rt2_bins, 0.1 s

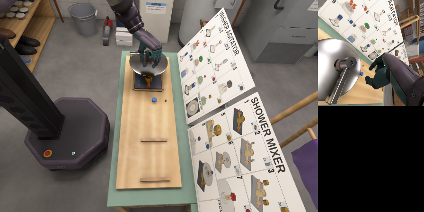R 536 -51 147, -6 -38 -92, 98 -20 2, 10, tips 16 28 123, 16 64 124, 6 43 73, -10 40 65, -21 39 59. Base. Camera 506 -571 668, 10 53 -84, 100 -4 9

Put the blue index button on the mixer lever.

0 128 123 124 122 128 153 206 128 128 128 128 128 128 128 128 128 128 128 128 128 128 128 128 128 128
